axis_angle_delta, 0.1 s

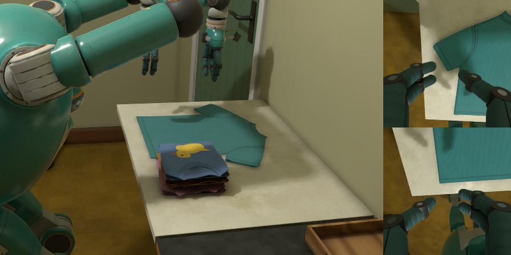R 369 125 955, -4 4 -100, -2 -100 -4, 34, tips 0 -26 145, 12 25 147, -12 25 147. L 586 201 903, 0 1 -100, 2 -100 -1, 33, tips 0 26 145, 12 -25 147, -12 -25 147. Base. Camera 135 -1285 1418, 24 88 -41, 97 -23 6

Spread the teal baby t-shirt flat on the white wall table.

right position: 0.0 0.1 -0.1; rotation: -0.54 -0.65 0.53 2.3; gripper: 3.4; thumb: 0.0 0.0 0.0; index: 0.0 0.0 0.0; middle: 0.0 0.0 0.0
left position: 0.0 0.0 0.0; gripper: 3.3; thumb: 0.0 0.0 0.0; index: 0.0 0.0 0.0; middle: 0.0 0.0 0.0
base: 0.0 0.0 0.0
